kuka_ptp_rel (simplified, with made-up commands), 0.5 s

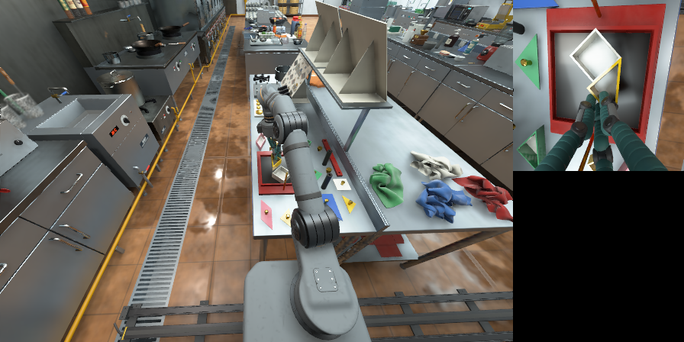R joints 0 -11 51 50 -44 108 -67, 645 42 911, -14 -19 -97, -71 71 -3, 8. Torso joints 679. Base. Camera 18 166 1511, 66 -2 -75, -3 -100 0

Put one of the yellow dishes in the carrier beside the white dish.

PTP_REL {A1 1.01, A2 -0.82, A3 -0.11, A4 2.31, A5 2.67, A6 -3.34, A7 1.38}
GRIP(1.6)
